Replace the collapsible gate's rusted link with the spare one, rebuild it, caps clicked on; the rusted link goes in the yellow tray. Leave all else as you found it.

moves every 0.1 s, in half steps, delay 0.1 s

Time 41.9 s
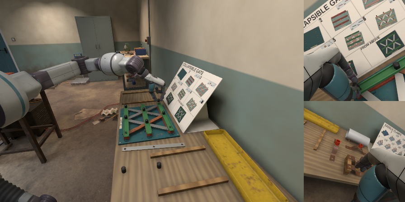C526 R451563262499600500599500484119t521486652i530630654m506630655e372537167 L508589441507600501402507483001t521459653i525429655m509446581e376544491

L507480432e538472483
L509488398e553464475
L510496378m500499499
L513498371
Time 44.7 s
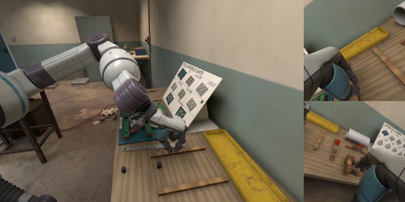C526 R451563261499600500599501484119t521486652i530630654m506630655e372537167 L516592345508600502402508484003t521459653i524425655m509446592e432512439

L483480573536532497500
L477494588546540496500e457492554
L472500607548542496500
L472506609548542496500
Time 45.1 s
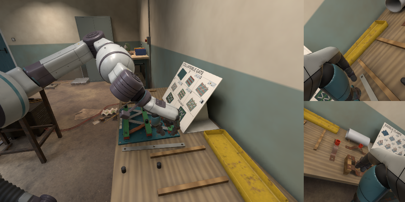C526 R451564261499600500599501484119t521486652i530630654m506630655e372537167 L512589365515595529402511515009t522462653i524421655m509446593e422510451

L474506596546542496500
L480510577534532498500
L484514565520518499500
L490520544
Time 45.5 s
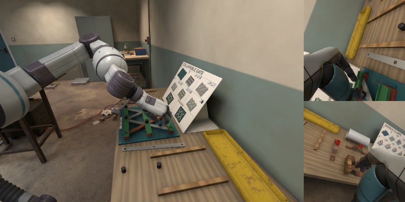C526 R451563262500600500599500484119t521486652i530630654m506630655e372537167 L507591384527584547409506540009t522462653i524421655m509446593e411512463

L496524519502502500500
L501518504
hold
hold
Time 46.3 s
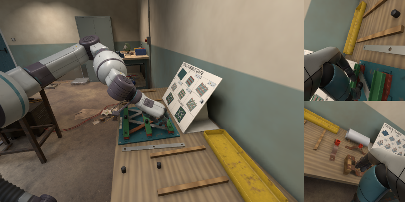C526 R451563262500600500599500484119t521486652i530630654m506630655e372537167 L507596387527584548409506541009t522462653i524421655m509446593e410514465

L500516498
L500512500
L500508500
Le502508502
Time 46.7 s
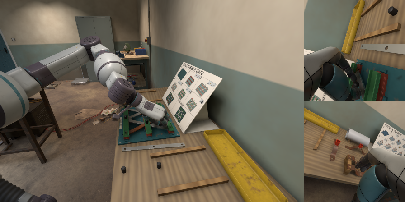C526 R451563262500600500599500484119t521486652i530630654m506630655e372537167 L507598386527584548409506540009t521462653i523421655m509446593e411515464

hold
L500504500500500502500i500501499
hold
hold
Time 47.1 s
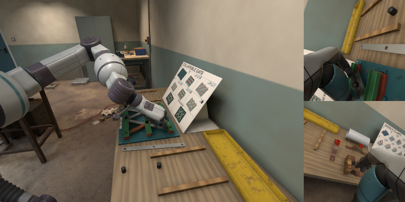C526 R451563262499600500599501484119t521486652i530630654m506630655e372537167 L507598386526584548409506540009t521462653i523421655m509446593e411516465

L500502500t501499501i500502500
Lt501496500i501504500
Lt501495500
Lt501494500i501505500
Li501505500
Lt501495500i501506500
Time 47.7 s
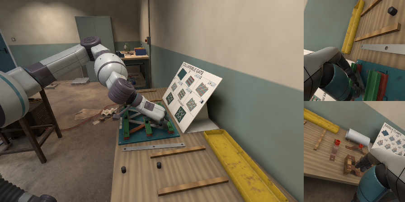C526 R451563262500600500599500484119t521486652i530630654m506630655e372537167 L507598386527584548409506540003t521458654i524424656m509446593e411516464

Lt500498499i500503499
Lt501495498i501506498m500500498
Lt501492497i501509497m500501496
L498502502t502490497i502511497
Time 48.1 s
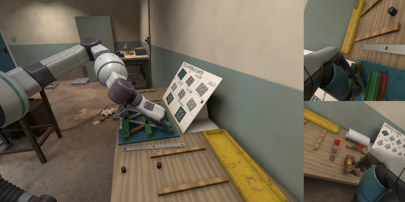C526 R451563262499600500599500484119t521486652i530630654m506630655e372537167 L507598386527584548409506540001t521456653i524425655m509446591e411516464

L498490502m500500496
L500478500m500500496
L502468498t501494499i501507498m500500496
L501468494498500500500t501496499i501504499m500500496
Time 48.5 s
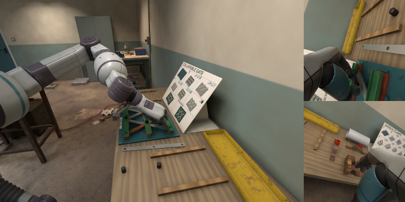C526 R451563262499600500599501484119t521486652i530630654m506630655e372537167 L507595386526584548409506540000t521456653i524426655m509446587e410514465

L504474485488496502500i500504499m500500497
L509480475474494505500m500499498
L513490462457490510500
L518498449445486511500
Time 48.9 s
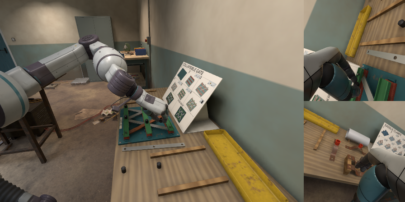C526 R451563262500600500599500484119t521486652i530630654m506630655e372537167 L508590382522590537407508536001t521457653i524425655m509445583e410514465

L521500443439486510500
L520502439437486510500t501494498i501506498e504542514
L518504439435486511500t501493498i501507498m500500499
L519506441435486513500t501492498i501508498m500499497
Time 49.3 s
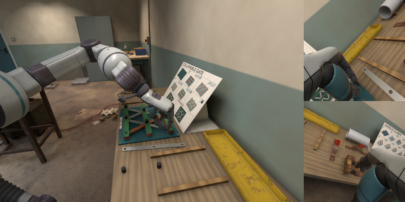C526 R451563262500600500599500484119t521486652i530630654m506630655e372537167 L512591367513599496403513520001t521457653i524426655m509445583e411521467

L518504439435486513500t501491498
L517506441435484511500t501490497i501509497m500500497
L515510446437484510500
L512514454441486510500m500500499e507560509
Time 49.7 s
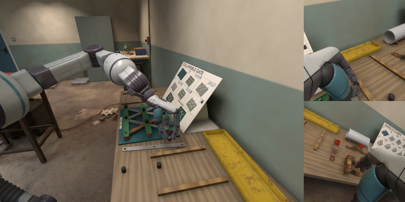C526 R451563262500600500599500484119t521486652i530630654m506630655e372537167 L515591352507587452401510503001t521456653i524426655m509444580e413529468

L509518464452490506500
L507524473468494504500
L505530479484496502500
L502536486t502493498i501508498
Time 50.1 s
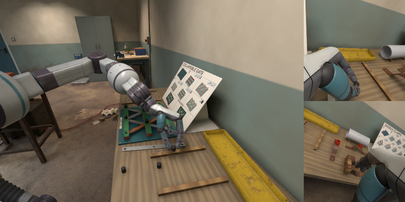C526 R451563262500600500599500484119t521486652i530630654m506630655e372537167 L517595344507570429400504494001t521456653i524426655m509444579e415538468

L501534492i501507498
L502530498t502496499i501504499m500500501
L500518502t501496499m500501502
L500506502m500501503
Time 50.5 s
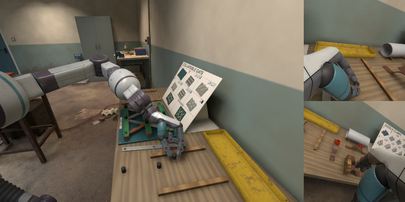C526 R451563262499600500599500484119t521486652i530630654m506630655e372537167 L518602342507570429400504494001t521457653i524425655m509444579e417542467

Lm500501503
hold
hold
L500504500
L500508500
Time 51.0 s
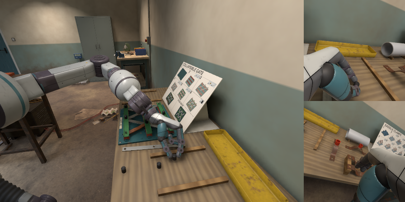C526 R451563262499600500599501484119t521486652i530630654m506630655e372537167 L518602342508570429400505494001t521457653i524425655m509446583e417542467

L500508500
L500508500
L500508500
L500506500
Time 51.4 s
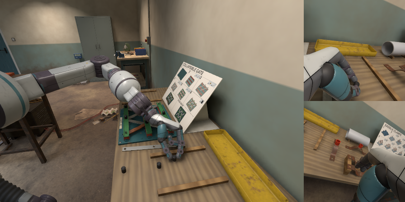C526 R451563262499600500599501484119t521486652i530630654m506630655e372537167 L518604342508570429400504494001t521457653i524425655m509446583e417543467

L500506500
L500500500
hold
hold
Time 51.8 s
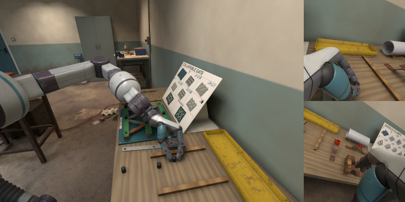C526 R451563262500600500599500484119t521486652i530630654m506630655e372537167 L518604342508570429400505494001t522457653i524425655m509446583e417543467

hold
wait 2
Lt500497499i500503499m500500501
L500498500t500499500i500501500m500500501
Lt500501500i500499500m500500499
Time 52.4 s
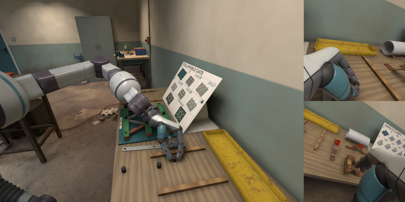C526 R451563262499600500599501484119t521486652i530630654m506630655e372537167 L518604342508570429400505494002t521457653i524425655m509446583e417543467

Lm500500499
Lt500501500i500499500
L500496500t500501500i500499500
L500484500t500504500i499496500
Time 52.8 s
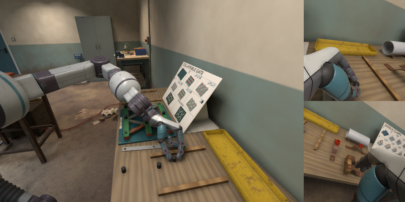C526 R451563262499600500599501484119t521486652i530630654m506630655e372537167 L518604342508570429400505494004t521458653i524423655m509446582e417543467

L498468502t500507500i499494500m500500503
L495452507m500500506
L486442518502500500500m500500506
L469448544510500501500m500500506
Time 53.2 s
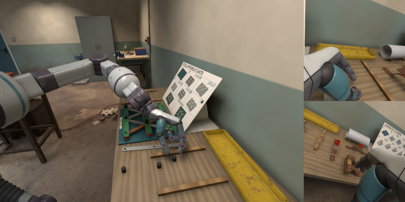C526 R451563262499600500599501484119t521486652i530630654m506630655e372537167 L516594344508570429400505494013t521465653i523418655m509446588e414538469

L453458569520498501500m500501504
L439476589525496503500m499500503e426498552
L432490598527494503500m499499502
L429498602529496504500i500501499
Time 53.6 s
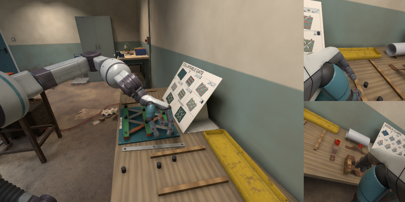C526 R451563262499600500599501484119t521486652i530630654m506630655e372537167 L504588363510580441401505491013t521465653i523417655m508446592e398536480

L429500602529496504500
L431500602527496505500
L431500602527496505500
L431500602529496504500
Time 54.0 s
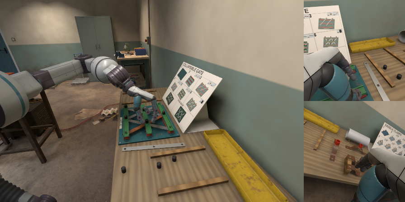C526 R451563262499600500599501484119t521486652i530630654m506630655e372537167 L489588385510590458401505488013t521465653i523418654m508445593e378544490

L431500602529496504500
L431500602529496504500
L431500602529494504500
L431500602529494504500
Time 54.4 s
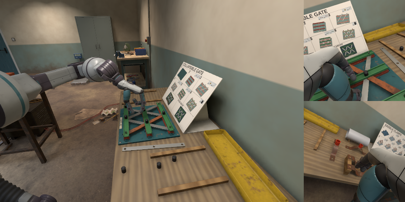C526 R451563262499600500599501484119t521486652i530630654m506630655e372537167 L473588408509597477401506486013t521465653i523418654m508445593e360558496

L433502602529496504500e422560508
L438502593529496504500
L444504580529494504500
L459504560519496504500
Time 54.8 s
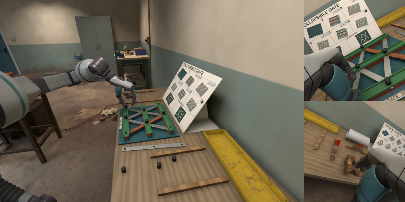C526 R451563262500600500599500484119t521486652i530630654m506630655e372537167 L460589429508600497402508484013t521465653i523418654m508445593e344570497

L475508540508498503500
L489506522
hold
hold
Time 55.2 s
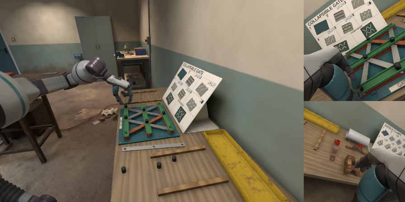C526 R451563262500600500599500484119t521486652i530630654m506630655e372537167 L456590434507600501402507483013t521465653i523418654m508445593e339574496

hold
L502518498t500497500i500502500
L499532496t500495500i500503500
L500526498
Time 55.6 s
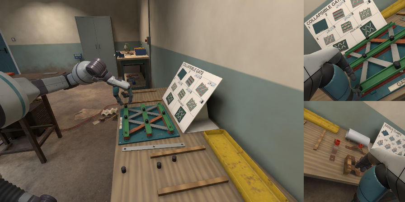C526 R451563262499600500599501484119t521486652i530630654m506630655e372537167 L456594434507600501402507483009t521462653i523420654m508445593e339574496

Lt500496500i500503500
L500502500t500496500i500503500
Lt500496500i500503500
Lt500499500i500503500
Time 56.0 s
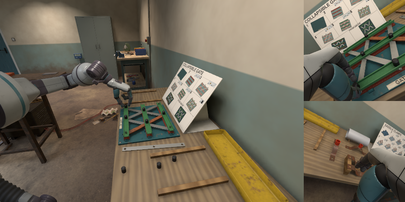C526 R451563262500600500599500484119t521486652i530630654m506630655e372537167 L456595434507600501402507483004t521459653i524423655m508445593e338575496

Lt500501500i500503501
Li500504501
Lt500497499i500501499
L500494500t501492498i501505497m500500498
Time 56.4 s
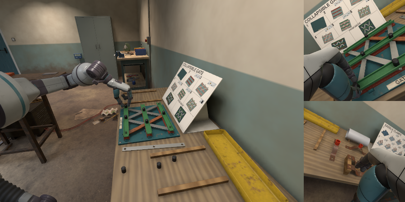C526 R451563262499600500599501484119t521486652i530630654m506630655e372537167 L456595434507600501402507483004t521460653i524426656m508445593e338575496

L500486500t501488497i501509496m501501496
L500476500t501488497i502510497
L501472496t501490497i501507498m500500496
L502474486t500498500i500499501m500500496
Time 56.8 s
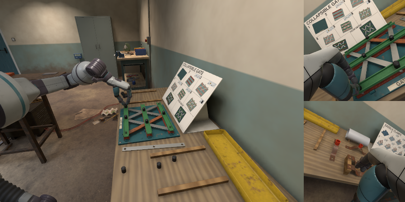C526 R451563262500600500599500484119t521486652i530630654m506630655e372537167 L456590433507600501402507483000t522450651i525433652m509446588e340574496

L506476469t500499500i500500501m500500496
L510480436t499506502i499493502m500500506
L509490444t499502502i499498502
L503498475t500500501i500500501
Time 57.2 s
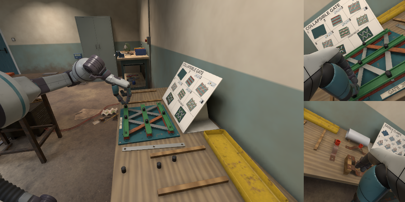C526 R451564261499600500599501484119t521486652i530630654m506630655e372537167 L458586423507600501402507483000t521453653i524428655m509446592e349567497

Lt500496500
L499500504500500500500t500495500i501505500
L500500502i500504500
Lt500498500i500505500
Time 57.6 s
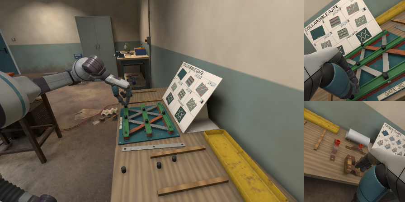C526 R451563262500600500599500484119t521486652i530630654m506630655e372537167 L458586423507600501402507483000t521450653i525432655m509446593e349566497

L500500500t500496499i500505499m500500499
L498504516t500499499i500502499
L493508537t500507500i499493500m500500499
L492512547t500514500i498484501m500500501
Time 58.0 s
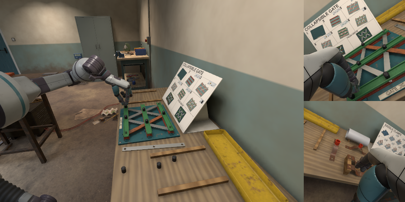C526 R451563262499600500599501484119t521486652i530630654m506630655e372537167 L457587427507600502402507483000t521451653i525432655m509446592e346569497

L492516545t500515500i498486500m500500501
L496514529
L499506510
L500500502
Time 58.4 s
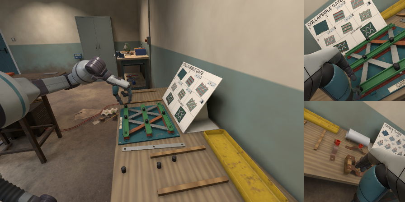C526 R451563262500600500599500484119t521486652i530630654m506630655e372537167 L456590433507600501402507483013t521465653i523418655m509446593e340574496

hold
Lt500498500i500503500
L500514500t500494500i501506500
L500532500i501507500
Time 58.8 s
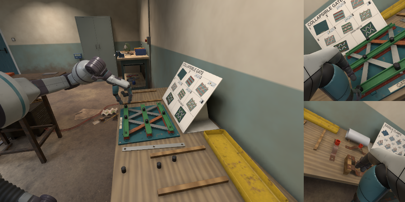C526 R451563262499600500599500484119t521486652i530630654m506630655e372537167 L456592433507600501402507483008t521462653i523422655m509446593e340575496

L500530500t500495500i501507500
L500516502t500496500i501507500
L500506500t500496500i500502499
Lt500499500i500504499
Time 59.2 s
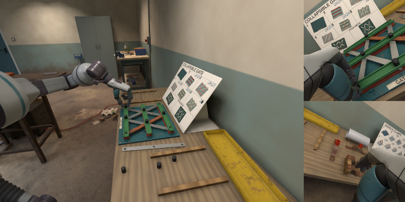C526 R451563262499600500599500484119t521486652i530630654m506630655e372537167 L456595433507600501402507483003t521459654i524426656m509446593e339576496

Lt501493498i502511497m500500498
Lt502487496i503518495m500501496
Lt502483494i504521492
Li503519493m500500496
Lt502483495i503520493m500500496
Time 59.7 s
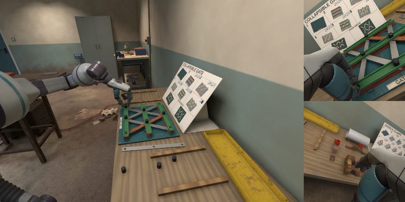C526 R451563262499600500599501484119t521486652i530630654m506630655e372537167 L456595434507600501402507483000t521458653i525428655m509446589e339576496

Lt502483495m500500496
L498498500m500500496
L498494500
L500490500m500500496
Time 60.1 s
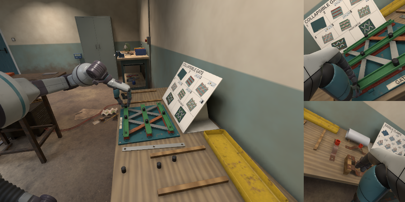C526 R451563262499600500599501484119t521486652i530630654m506630655e372537167 L456595433507600501402507483000t521458653i524428656m509446584e339576496

L500488500
L498490500t503482494m500500497
L500492500m500499497
L500494500
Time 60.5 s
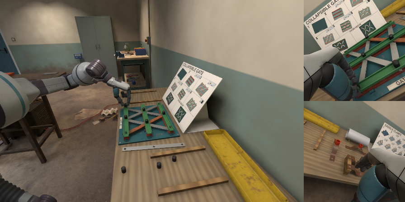C526 R451563262499600500599500484119t521486652i530630654m506630655e372537167 L456592434507600501402507483001t521458653i524428656m509446580e339575496

L500494500
L500494500
L500494500
L500496500
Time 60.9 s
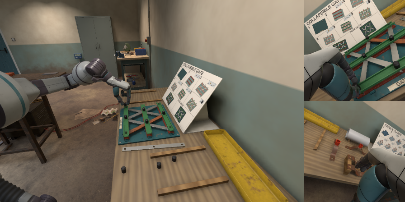C526 R451563262499600500599501484119t521486652i530630654m506630655e372537167 L456591434507600501402507483001t521458653i524428656m509445579e340575496

hold
hold
L502486488
L504472469t504484495i503518494m500499500
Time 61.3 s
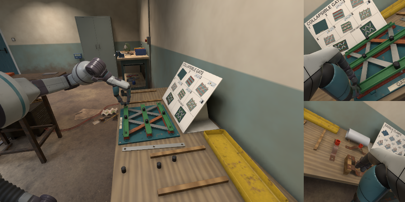C526 R451563262499600500599500484119t521486652i530630654m506630655e372537167 L456590433507600501402507483001t521458653i524428656m509445579e341574496

L510474434t503485495i502516494
L515484399t503486496i502516495
L520492378500500500500t503486496i502515495
L521498370t503486496i502514495
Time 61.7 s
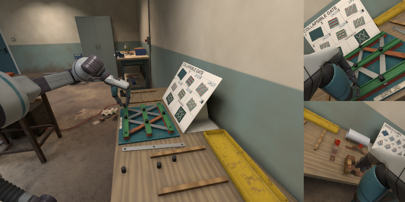C526 R451563262499600500599500484119t521486652i530630654m506630655e372537167 L459586413507600502402507483002t521458653i524428656m509444579e358559496

L519500368t503487496
L519500368498500500500e631392451
L519500368i502513496
L519502368
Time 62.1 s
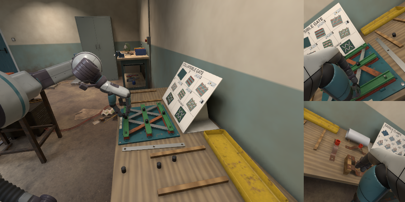C526 R451563262499600500599501484119t521486652i530630654m506630655e372537167 L464586385507600501402507482002t521459653i524429655m509444579e387535486

L521498368
L519502370e619422396
L518522377e611446393
L516542391e599470396
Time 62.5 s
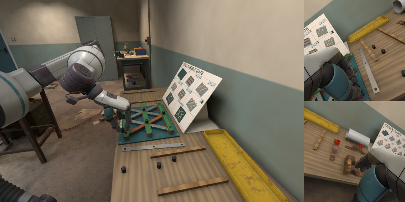C526 R451563262499600500599501484119t521486652i530630654m506630655e372537167 L468588356507600502402507482002t521459653i524428656m509444579e414517463

L510560426e573498426
L506568465
L503556492
L500534500
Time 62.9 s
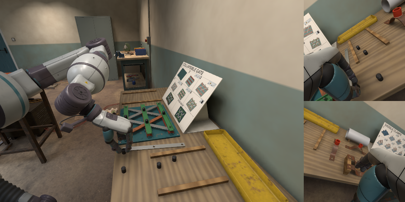C526 R451563262499600500599501484119t521486652i530630654m506630655e372537167 L470601346507600502402507482002t521459653i524428656m509444579e426518451

L498516502
hold
hold
hold
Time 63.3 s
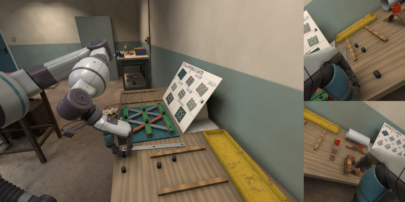C526 R451563262499600500599500484119t521486652i530630654m506630655e372537167 L470603346507600501402507483002t521459653i524428656m509444579e426519451

Lt502491498i501510497
L500504502t501497499i501503499
Lt500501500i500499500
hold
L502502500t500501500i500499500
L502498500t500501500i500499500
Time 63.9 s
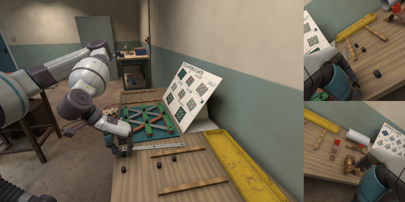C526 R451563262499600500599501484119t521486652i530630654m506630655e372537167 L470603346507600501402507483005t521460653i524426656m509444579e426519451

L500484500t500503500i499497500
L501466504t500507500i498492499m500501503
L506444517i499492499m500501504
L517434538m500501509e457490542
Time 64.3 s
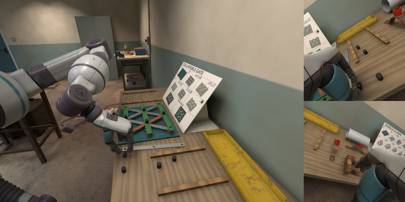C526 R451563262499600500599501484119t521486652i530630654m506630655e372537167 L470596347507600501402507483013t521466653i523420655m509445581e423516454

L532448574t501500500i500498500m500500505e438514569
L548470605m500500503e425536587
L554488620m500500503e420548585
L554498622t500499500e423552575
